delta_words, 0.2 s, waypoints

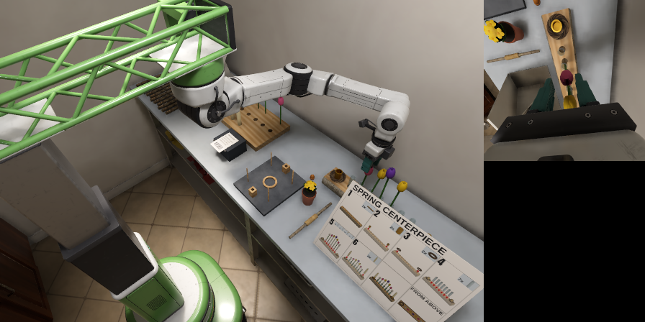R 397 833 661, -4 100 1, 79 2 61, 42. Base. Camera 1057, -6 76 65, 100 8 0

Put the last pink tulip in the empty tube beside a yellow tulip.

R left 11 up 34 away 20 tipaway 0
